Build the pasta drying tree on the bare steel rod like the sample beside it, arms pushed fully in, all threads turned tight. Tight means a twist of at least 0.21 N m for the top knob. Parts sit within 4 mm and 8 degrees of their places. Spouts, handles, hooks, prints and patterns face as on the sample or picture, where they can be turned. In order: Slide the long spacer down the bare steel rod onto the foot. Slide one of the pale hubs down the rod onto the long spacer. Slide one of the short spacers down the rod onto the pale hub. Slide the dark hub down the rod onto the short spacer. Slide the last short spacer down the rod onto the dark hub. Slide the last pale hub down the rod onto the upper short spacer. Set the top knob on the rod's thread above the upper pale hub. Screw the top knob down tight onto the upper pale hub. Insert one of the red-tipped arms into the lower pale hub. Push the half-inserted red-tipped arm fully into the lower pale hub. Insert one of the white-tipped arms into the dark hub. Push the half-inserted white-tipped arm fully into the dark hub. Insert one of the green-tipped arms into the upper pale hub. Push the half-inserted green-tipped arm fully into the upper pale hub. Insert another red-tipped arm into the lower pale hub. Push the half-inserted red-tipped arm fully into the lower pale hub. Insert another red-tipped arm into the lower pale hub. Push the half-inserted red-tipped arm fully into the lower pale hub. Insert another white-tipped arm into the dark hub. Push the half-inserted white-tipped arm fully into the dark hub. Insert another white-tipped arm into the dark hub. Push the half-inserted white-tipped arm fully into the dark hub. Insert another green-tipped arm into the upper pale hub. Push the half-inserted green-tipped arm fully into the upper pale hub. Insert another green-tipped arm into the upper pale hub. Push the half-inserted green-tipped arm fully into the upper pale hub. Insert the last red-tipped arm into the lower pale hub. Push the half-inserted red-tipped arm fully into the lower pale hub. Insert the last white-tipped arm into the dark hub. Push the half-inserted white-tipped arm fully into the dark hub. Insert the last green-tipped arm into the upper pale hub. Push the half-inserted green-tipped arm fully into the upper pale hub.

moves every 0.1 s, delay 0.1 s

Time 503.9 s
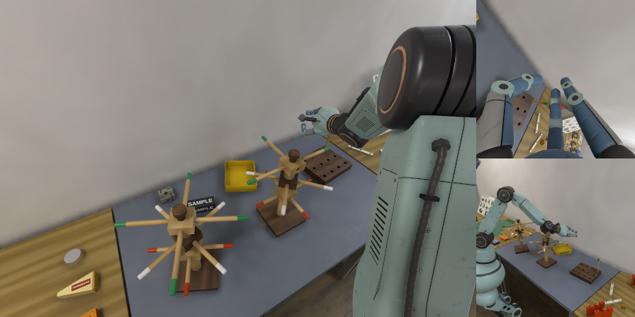C542 R567603423482542589565438543028t500468646i512512656m485508656e553520307 E471542

R542522519504504518500
R541524519504504518500
R540527519504503518500
R540528518504503518500
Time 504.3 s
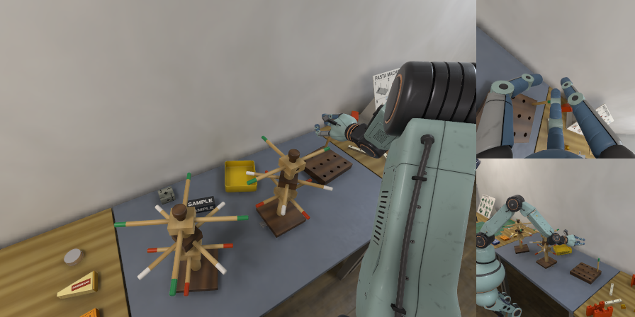C542 R585613432476532592582456536028t500468646i512512656m485508656e567533320 E471542

R538530518504504518500
R536532519504504518500
R531534520504503516500
R525534519504503513500
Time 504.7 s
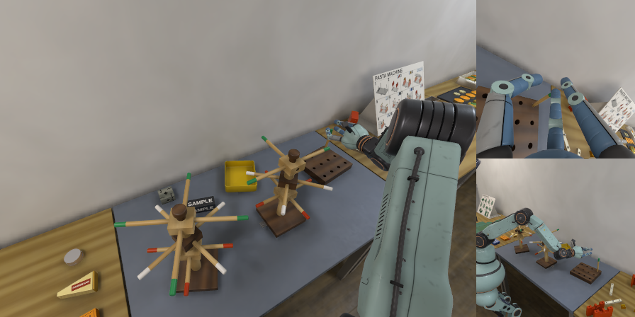C542 R601625440474520594593479531028t500468646i512512656m485508656e581553329 E471542

R514528517503502509500
R505520514501502505500
R500513510
R499508506
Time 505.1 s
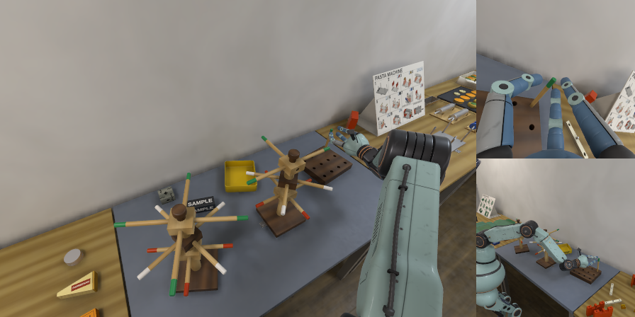C542 R609637447474513596596492528028t500468646i512512656m485508656e587571335 E471542

R499503503
hold
hold
R500501500
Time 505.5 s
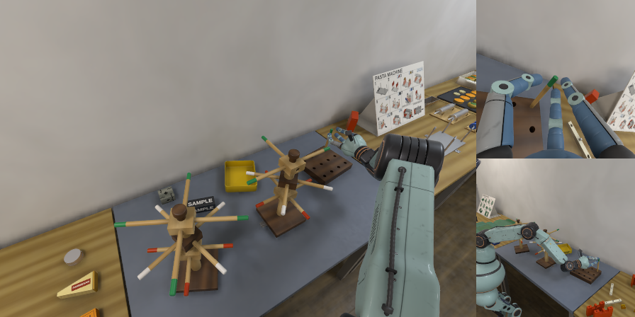C542 R608639449474513596596492527028t500468646i512512656m485508656e587574336 E471542

R500505503
R501509506
R500513509501499499500
R499516512
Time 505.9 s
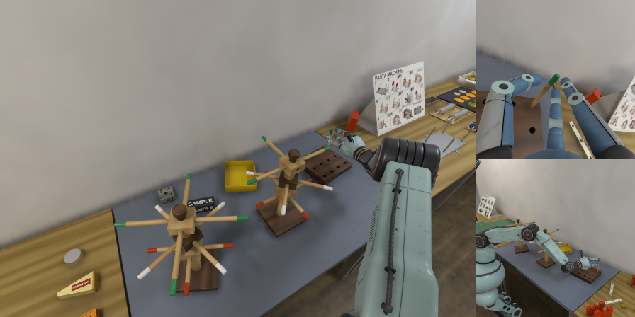C542 R609642451474513596596492527028t500468646i512512656m485508656e587576336 E471542

R497516513
R496513512
R496509508
R497505505
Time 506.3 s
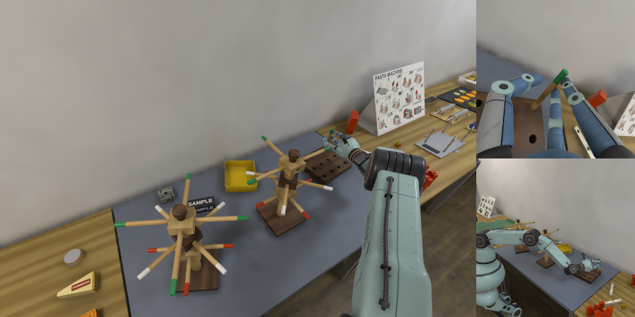C542 R607648456473512596596491528028t500468646i512512656m485508656e587586338 E471542

R498502502
hold
R500500500
hold
